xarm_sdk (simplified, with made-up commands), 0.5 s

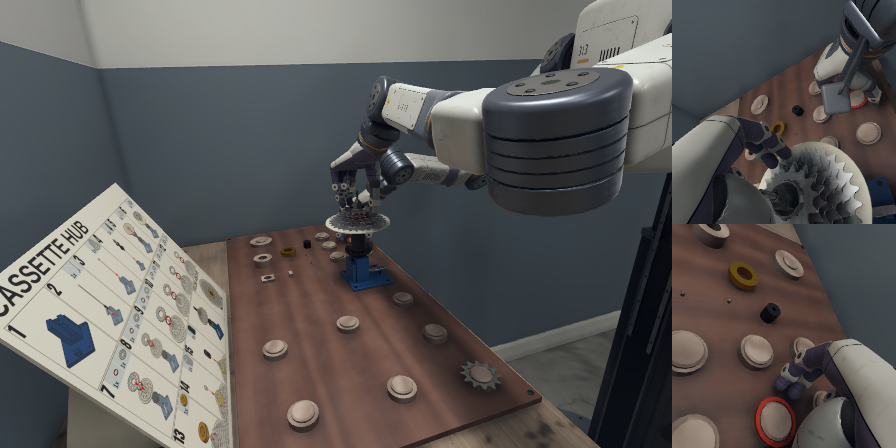R 565 -180 851, 1 0 -100, 97 -25 2, 55, tips 14 12 124, 23 81 126, 6 81 125, -10 40 66, -22 39 59. L 537 9 1000, 3 3 -100, -68 73 0, 70, tips 15 -4 125, 24 -89 125, 6 -89 126, -9 -40 64, -21 -39 57. Base. Camera 488 693 1210, 13 -93 -34, -99 -13 -5
right.set_servo_cartesian([565.4, -180.3, 850.6, 179.1, 0.0, 75.4])
right.set_gripper_position(483)
right.move_thumb(14.5, 11.7, 124.5)
right.move_index(23.5, 81.3, 125.7)
right.move_middle(6.1, 81.3, 125.4)
right.move_ring(-10.0, 40.3, 65.9)
right.move_little(-21.7, 39.1, 59.1)
left.set_servo_cartesian([537.0, 9.1, 1000.4, -179.9, 2.3, -137.0])
left.set_gripper_position(622)
left.move_thumb(14.5, -3.8, 124.7)
left.move_index(24.0, -88.9, 125.4)
left.move_middle(6.2, -89.0, 125.7)
left.move_ring(-9.5, -40.2, 63.5)
left.move_little(-21.5, -39.2, 57.4)
base.move(0.0, 0.0, 0.0)

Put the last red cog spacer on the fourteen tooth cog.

right.set_gripper_position(385)
right.move_thumb(15.5, 16.8, 124.5)
right.move_index(23.5, 76.3, 125.7)
right.move_middle(6.0, 75.3, 125.4)
right.move_ring(-10.0, 40.5, 66.0)
right.move_little(-21.5, 39.1, 59.1)
left.set_servo_cartesian([539.1, 12.5, 1028.1, -179.9, 2.3, -137.0])
left.set_gripper_position(618)
left.move_thumb(14.6, -4.5, 124.7)
left.move_index(23.9, -89.4, 125.3)
left.move_middle(6.1, -89.4, 125.4)
left.move_ring(-9.5, -40.0, 66.1)
left.move_little(-21.5, -39.3, 58.9)
base.move(0.0, -0.1, 0.0)
